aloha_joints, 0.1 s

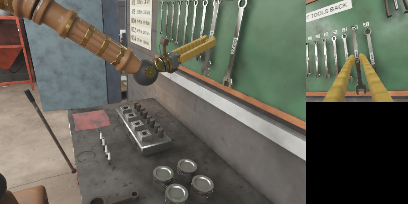R joints 9 7 117 158 54 19, 927 -55 576, 94 14 30, 15 -99 0, 18. Camera 345 -759 689, 39 82 -41, 91 -42 4
[0.164, 0.117, 2.040, 2.765, 0.936, 0.332, 0.13]

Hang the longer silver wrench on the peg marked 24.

[0.163, 0.133, 2.017, 2.762, 0.942, 0.337, 0.00]
